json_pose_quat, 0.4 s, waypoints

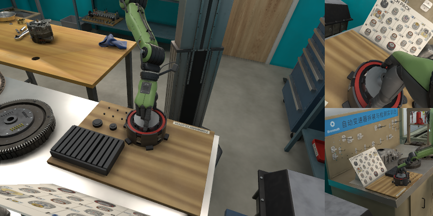R 319 -343 92, 3 6 -100, 87 -49 0, 71, tips 15 -13 123, 16 103 124, 6 44 75, -10 40 66. Base. Camera 841 -464 617, -71 23 -66, 24 97 7
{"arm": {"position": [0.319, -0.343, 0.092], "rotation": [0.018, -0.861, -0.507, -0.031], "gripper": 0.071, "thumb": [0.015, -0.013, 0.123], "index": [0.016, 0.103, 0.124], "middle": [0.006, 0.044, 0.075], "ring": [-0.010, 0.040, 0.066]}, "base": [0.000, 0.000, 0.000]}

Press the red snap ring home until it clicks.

{"arm": {"position": [0.319, -0.356, 0.109], "rotation": [0.018, -0.876, -0.480, -0.038], "gripper": 0.061, "thumb": [0.023, -0.005, 0.125], "index": [0.014, 0.098, 0.126], "middle": [0.006, 0.043, 0.074], "ring": [-0.010, 0.040, 0.065]}}
